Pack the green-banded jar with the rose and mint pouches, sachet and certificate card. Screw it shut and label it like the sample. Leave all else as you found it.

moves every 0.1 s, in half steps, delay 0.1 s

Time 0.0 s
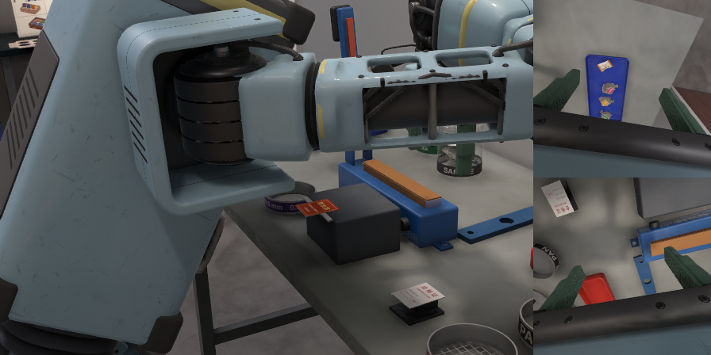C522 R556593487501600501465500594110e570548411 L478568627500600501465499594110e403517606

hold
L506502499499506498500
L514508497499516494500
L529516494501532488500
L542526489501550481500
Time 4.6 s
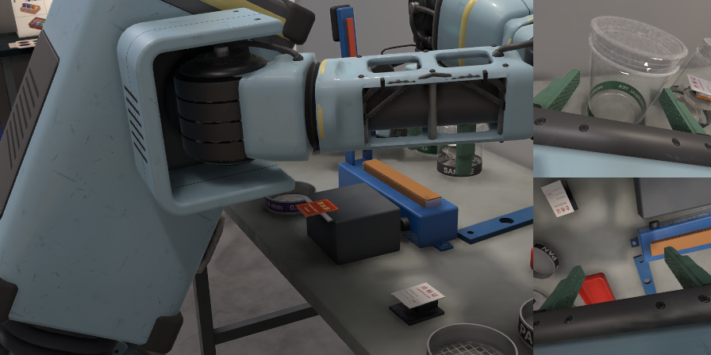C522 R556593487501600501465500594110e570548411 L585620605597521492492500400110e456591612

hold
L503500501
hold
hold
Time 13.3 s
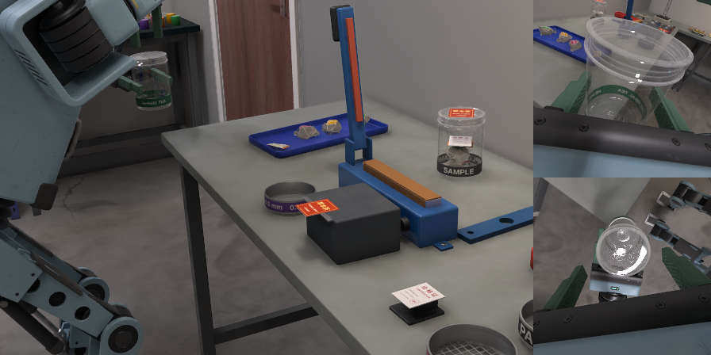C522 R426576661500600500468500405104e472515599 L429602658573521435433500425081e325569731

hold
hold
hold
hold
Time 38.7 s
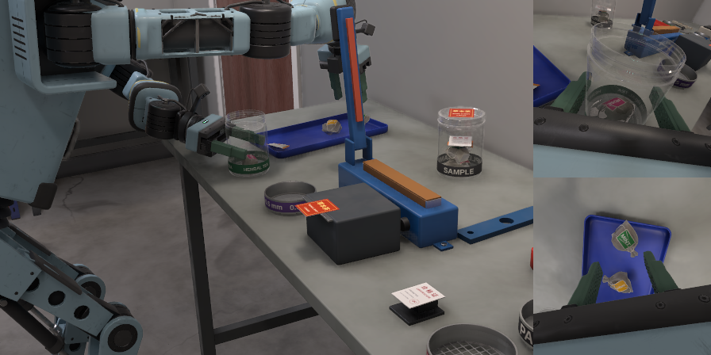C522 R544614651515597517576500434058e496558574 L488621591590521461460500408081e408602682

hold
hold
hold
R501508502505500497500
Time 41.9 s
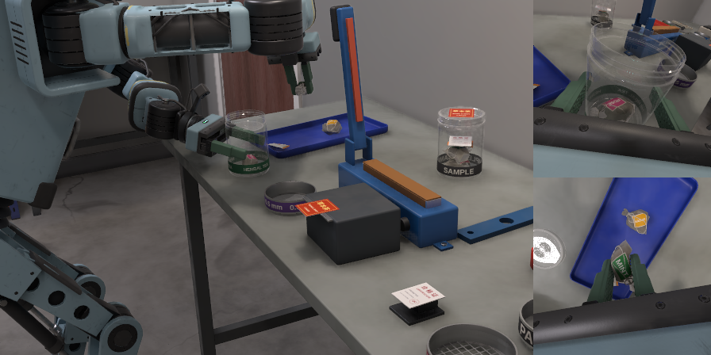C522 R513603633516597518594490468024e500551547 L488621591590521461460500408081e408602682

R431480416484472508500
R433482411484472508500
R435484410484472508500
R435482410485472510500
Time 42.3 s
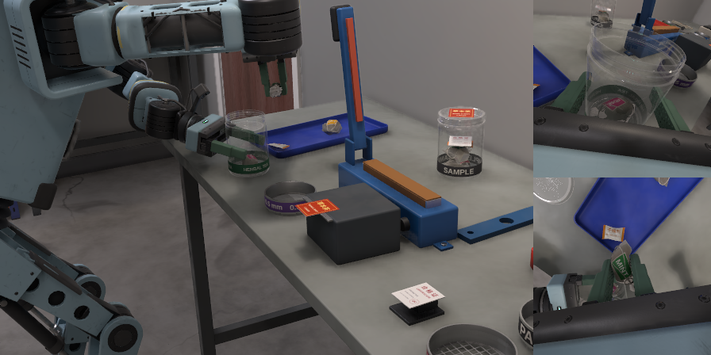C522 R498599615509599510599492489024e499548534 L488621591590521461460500408081e408602682

R437484414486472512500e483488437
R443486421488474511500e482488444
R458490441490482507500
R473494462494488505500
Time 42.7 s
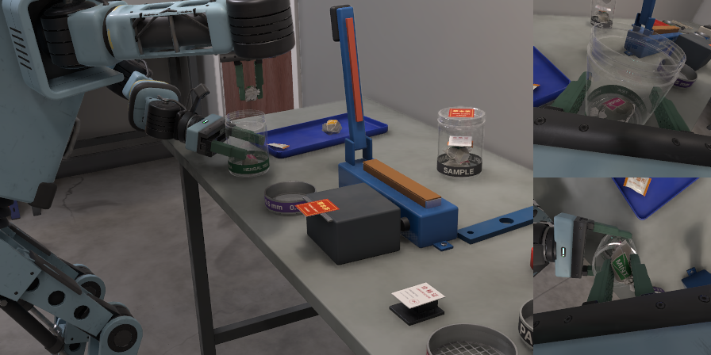C522 R486596597502600502600498508024e495546521 L488621591590521461460500408081e408602682

R486496482
hold
hold
hold
hold
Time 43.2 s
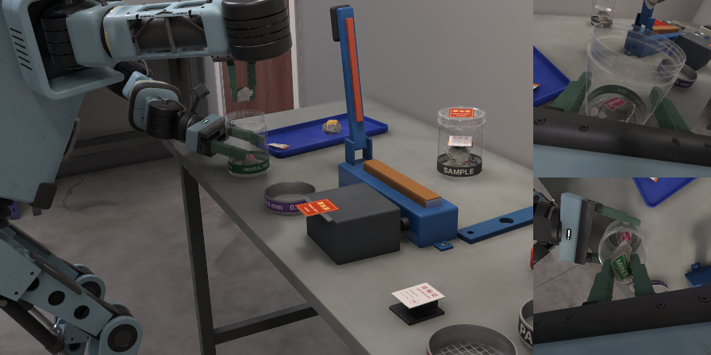C522 R483595594500600500599500512024e494546517 L488621591590521461460500408081e408602682

R502510499
R503520501
R501536502
R501548502
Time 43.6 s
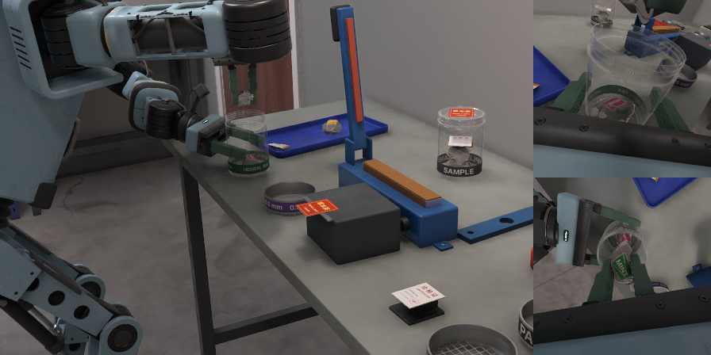C522 R484598594500600500599500511024e494547517 L488621591590521461460500408081e408602682

R500554500
R499554498
R499556498
R501556497e499516498
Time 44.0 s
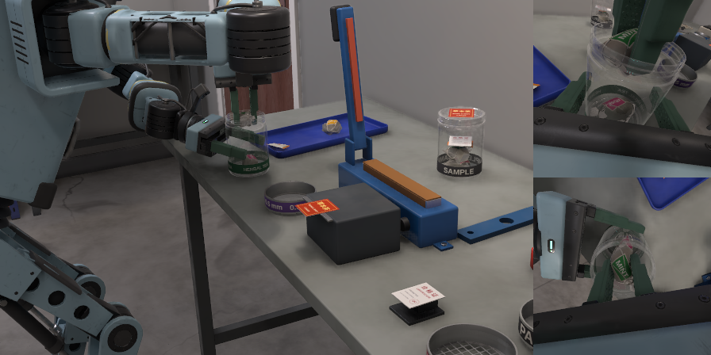C522 R484609594500600500599500511024e494552517 L488621591590521461460500408081e408602682

R501552497
R501546497
R501534497
R501520497
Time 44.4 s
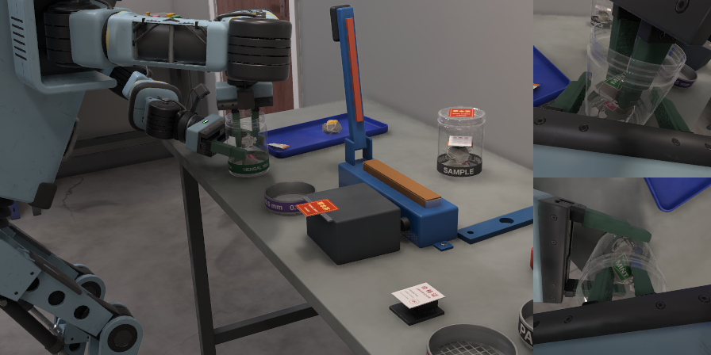C522 R484620593500600500599500511024e494556517 L488621591590521461460500408081e408602682

R500508500
R500502500500500500510
R500500500
hold
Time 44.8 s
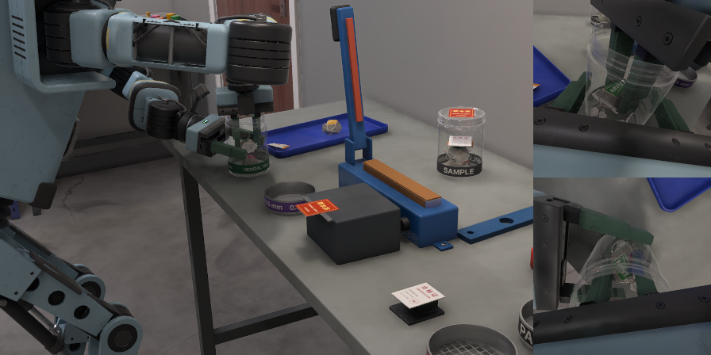C522 R484622593500600500599500511034e494557517 L488621591590521461460500408081e408602682

hold
hold
hold
R500490500
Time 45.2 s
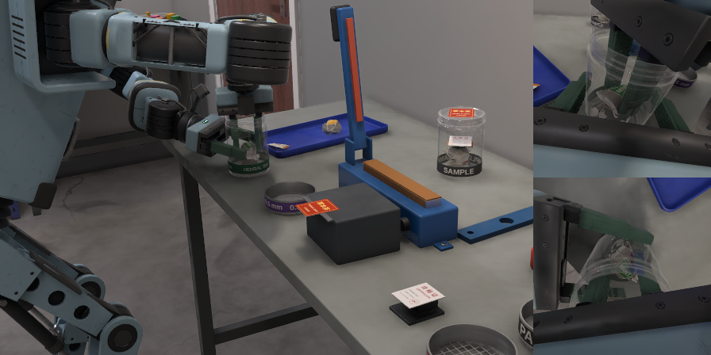C522 R484622593500600500599500511034e494557517 L488621591590521461460500408081e408602682

R500478500
R500460500
R500444500
R501432502
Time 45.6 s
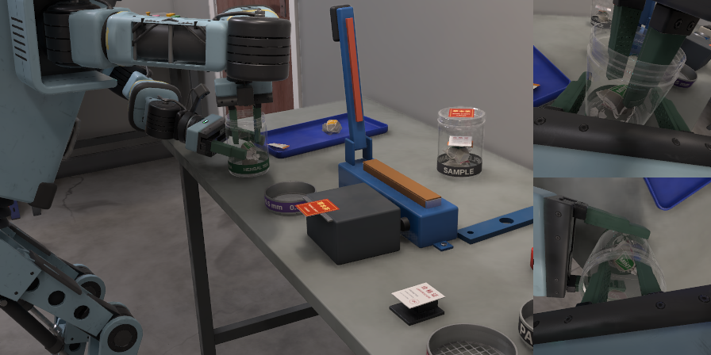C522 R484616593500600500599500511034e494555516 L488621591590521461460500408081e408602682

R504430503500498500500
R506432508500492500500e503466510
R509440518500484500516
R515456537500468500500
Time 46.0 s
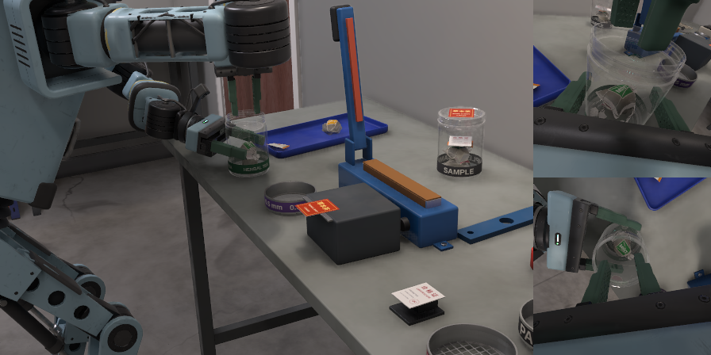C522 R484601594500600500599500515035e494549517 L488621591590521461460500408081e408602682

R523476553498454501500
R533502566500438500500
R536524574500426500500
R535544572501422502500e515516567
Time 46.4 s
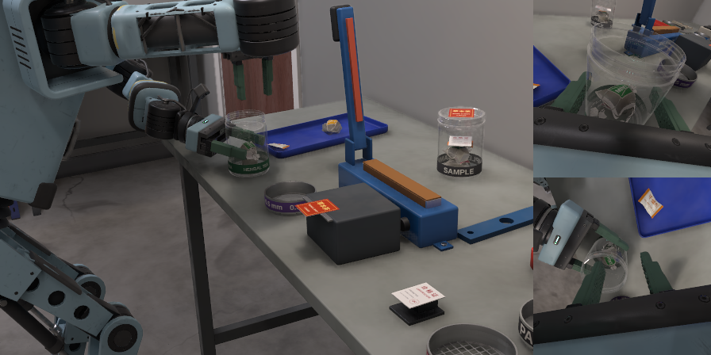C522 R490597606500600500586500551050e498547527 L488621591590521461460500408081e408602682

R534558566501422502500
R533566559502424499500
R529568550502430499500
R521552536502448499500
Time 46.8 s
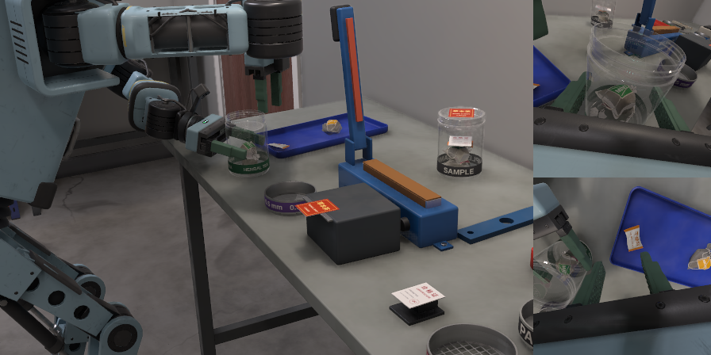C522 R497609620500600499545501589050e500552542 L488621591590521461460500408081e408602682

R514532522502468499500
R507514510502486499500
R502506504500496500500
hold
